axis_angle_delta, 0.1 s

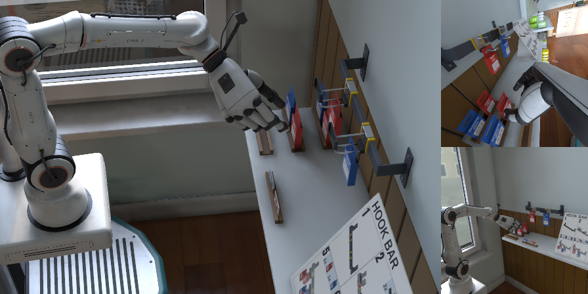R 637 -56 927, 72 -7 -69, -8 -100 1, 39, tips 22 25 177, 21 109 178, 9 61 105, -14 57 94, -31 56 84. Base. Camera 275 -1226 2085, 12 68 -72, 98 -19 -1

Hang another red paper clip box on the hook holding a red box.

position: 0.0 0.7 -0.7; rotation: 0.27 0.87 0.40 1.2; gripper: 3.9; thumb: 0.0 0.0 0.0; index: 0.0 0.0 0.0; middle: 0.0 0.0 -0.1; ring: 0.0 0.0 0.0; little: 0.0 0.0 0.0
base: 0.0 0.0 0.0
